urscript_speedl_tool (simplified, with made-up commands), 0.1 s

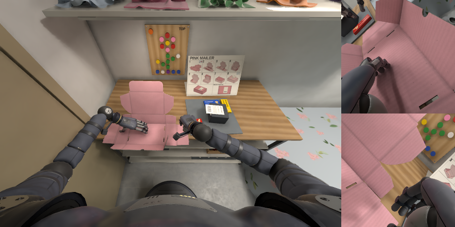R 74 582 345, -6 98 18, -27 -18 94, 20, tips 15 29 124, 21 65 126, 4 65 125, -12 65 122, -28 67 109. L -239 672 354, 2 100 0, -100 2 4, 96, tips 15 37 105, 21 -130 107, 4 -131 108, -13 -131 104, -31 -125 83. Base. Head 0 53. Camera 1449, 0 79 61, 100 0 0

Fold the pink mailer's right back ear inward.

right: speedl(in_tool([-0.037, 0.092, 0.151, 0.31, -0.08, 0.60]), a=5)
right: rq_move(200)
right: set_thumb([0.000, 0.000, 0.000])
right: set_index([0.000, 0.000, 0.000])
right: set_middle([0.000, 0.000, 0.000])
right: set_ring([0.000, 0.000, 0.000])
right: set_little([0.000, 0.000, 0.000])
left: speedl(in_tool([0.000, 0.000, 0.000, 0.00, 0.00, 0.00]), a=5)
left: rq_move(0)
left: set_thumb([0.000, 0.000, 0.000])
left: set_index([0.000, 0.000, 0.000])
left: set_middle([0.000, 0.000, 0.000])
left: set_ring([0.000, 0.000, 0.000])
left: set_little([0.000, 0.000, 0.000])
set_base([0.000, 0.000, 0.00])
set_head([0.00, 0.00])
